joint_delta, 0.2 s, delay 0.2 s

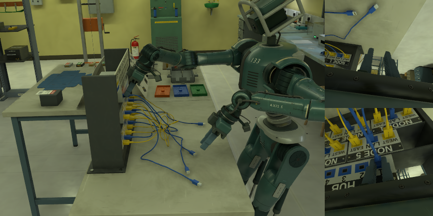R joints 89 -3 -64 49 45 -90 53, 671 -8 1141, 53 -8 -84, 15 99 0, 13. L joints 106 96 -103 128 79 -59 19, 421 368 1058, 57 -15 -81, 26 97 1, 25. Torso joints 443. Base. Camera 696 1397 1615, -12 -92 -37, -99 14 -3

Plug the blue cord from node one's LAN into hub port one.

R498504499511496500505512 B500500500
